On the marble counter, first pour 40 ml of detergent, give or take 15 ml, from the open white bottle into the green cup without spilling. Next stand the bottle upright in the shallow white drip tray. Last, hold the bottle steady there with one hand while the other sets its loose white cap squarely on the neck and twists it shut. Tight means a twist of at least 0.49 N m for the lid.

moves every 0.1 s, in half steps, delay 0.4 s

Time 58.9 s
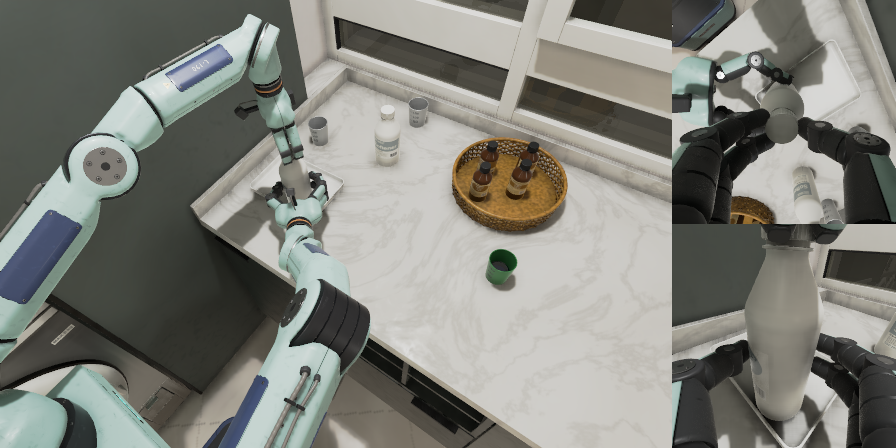C555 R450710428487527595599499514066t500452677i515542677m485541677e481632299 L449679431502600501463499593026t500525676i515475677m485479676e393615360

L500500500500500500500
hold
hold
hold
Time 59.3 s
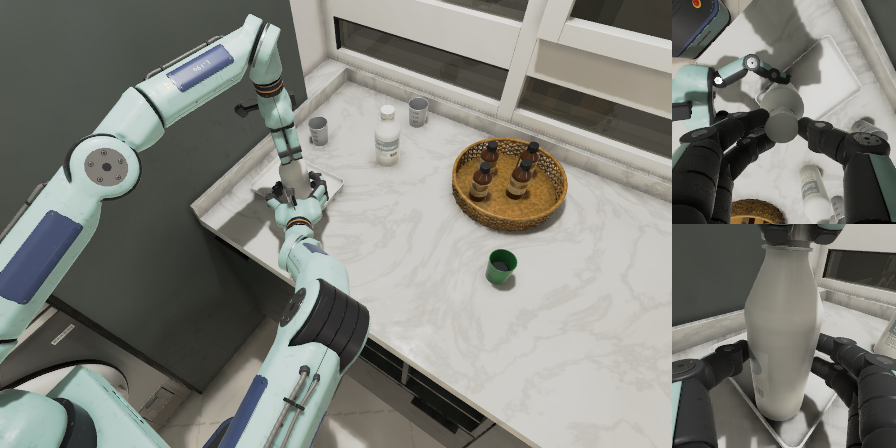C555 R450710428487527595599499514066t500452677i515542677m485541677e480632299 L449679431501600502469499595026t500525676i515474678m485479677e393614360

L500500500500500500500
hold
hold
hold
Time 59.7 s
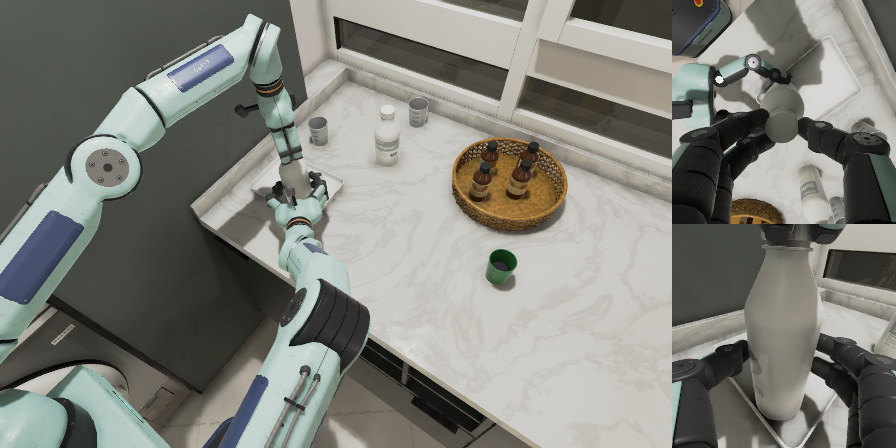C555 R450710428487527595599499514066t500452677i515542678m485541677e481632299 L449679431501600501467499594026t500525676i515475678m485479677e393615360

Rt500521496i500486498m500487499 L499502502502506501500t500483494i500515495m500509497
Rt500508499i500495500m500495500 L499504502502508501500t500493498i500506499m500504499
Rt500499500i500501500m500500501 Lt500501500i500500501m500499500
Rm500501500 L499504502500502500500i500499500
